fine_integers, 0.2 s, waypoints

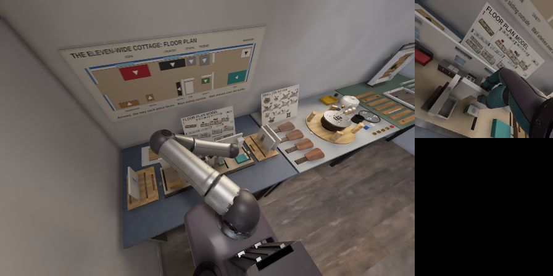R 454 -114 144, 3 2 -100, 100 -2 3, 7, tips 15 35 126, 22 57 127, 4 57 127, -10 40 66, -21 39 60. Base. Camera 13 127 944, 58 -23 -78, -36 -93 0
45407,-11402,14443,22326,21956,616,667,1491,3516,12562,2200,5660,12654,445,5707,12666,-991,4020,6634,-2113,3914,5971,0,0,0

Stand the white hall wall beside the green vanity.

45459,-10885,14000,22216,21896,394,0,1528,5745,11768,2051,4765,12357,474,4811,12260,-993,4019,6638,-2086,3923,5972,-11,2,1
